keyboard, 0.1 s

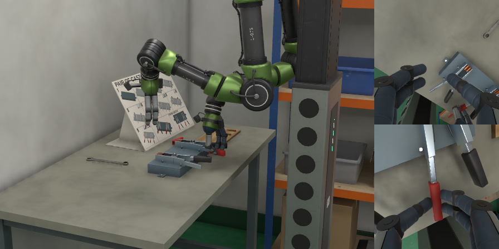R 110 693 2057, 17 96 20, 58 -27 77, 9, tips 0 -14 144, 12 12 146, -12 12 146. L -121 525 1880, 0 100 0, -17 0 98, 32, tips 0 25 145, 12 -24 147, -12 -24 147. Base. Camera 1549, 0 28 96, 100 0 0

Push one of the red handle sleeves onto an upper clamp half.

R> a4 w2 x9
